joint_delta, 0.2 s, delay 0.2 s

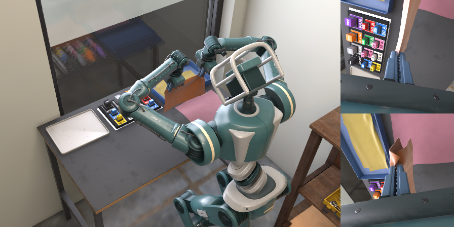R joints 105 34 -79 109 -85 100 -15, 432 -100 218, 25 1 -97, -97 -3 -25, 2. L joints 106 31 -79 109 95 -101 -10, 426 91 218, 25 2 -97, -97 -2 -25, 2. Torso joints 250. Base. Camera -753 961 1493, 57 -43 -70, -57 -82 3

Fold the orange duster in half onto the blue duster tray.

R494573504504460488425498 L504417489435450518512498 B500500500
